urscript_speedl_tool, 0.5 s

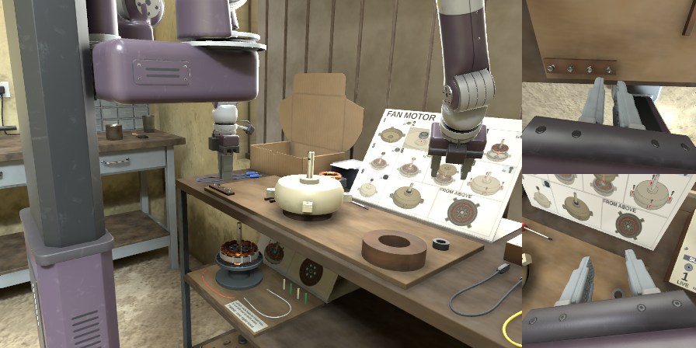R 403 184 799, 24 76 60, 93 0 -37, 46. L -101 280 1106, 0 100 -1, 47 -1 -88, 17. Base. Camera 352, 0 24 97, 100 -1 0

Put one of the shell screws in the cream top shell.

speedl(in_tool([0.000, 0.000, 0.001, 0.00, 0.00, 0.00]), a=5) # right
rq_move(131) # right
speedl(in_tool([0.000, -0.002, 0.002, 0.01, 0.01, -0.01]), a=5) # left
rq_move(208) # left
set_base([0.000, 0.000, 0.000])
